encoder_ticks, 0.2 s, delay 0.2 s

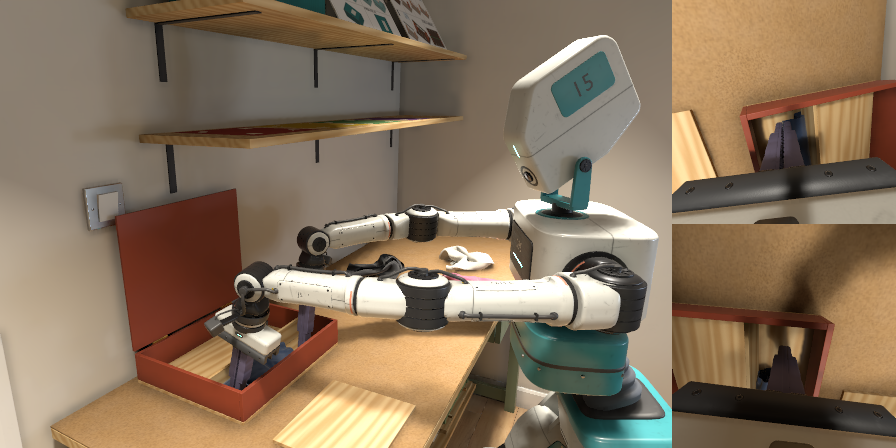R joints 92 -5 -96 33 96 -81 -27, 628 -3 23, 9 7 -99, -91 41 -5, 0. L joints 91 15 -95 29 99 -73 -98, 714 221 32, 24 -13 -96, 90 -34 28, 3. Torso joints 255. Base. Camera 369 1040 596, 16 -96 -25, -99 -17 -1
3093,1987,956,2425,3142,1121,1736,0,3087,2223,969,2376,3173,1213,930,3,255,0,0,2048

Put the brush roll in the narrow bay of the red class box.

3112,2010,910,2518,3134,1177,1805,2,3086,2223,969,2375,3173,1214,930,4,256,0,0,2048
